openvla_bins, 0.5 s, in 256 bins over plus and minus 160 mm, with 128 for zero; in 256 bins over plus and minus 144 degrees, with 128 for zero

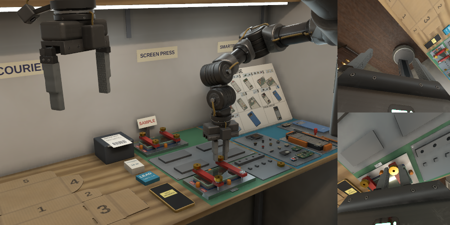R 176 151 1152, 3 96 29, 95 -12 29, 25. L -146 -32 576, 3 96 29, 44 -27 85, 110. Base. Camera 1391, -3 -96 -29

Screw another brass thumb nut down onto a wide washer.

128 128 128 130 183 144 44 128 128 128 128 128 128 255 128 128 128
